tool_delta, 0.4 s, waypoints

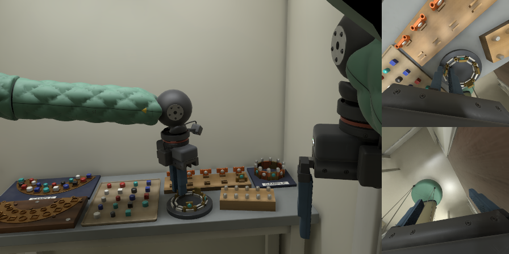R 180 238 332, 0 100 0, 97 0 -26, 110. L -52 399 769, 0 100 0, 62 0 -78, 16. Base. Camera 1256, -2 30 95, 100 6 0

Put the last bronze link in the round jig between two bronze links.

R500500500 L511504480500500505500 B500500500
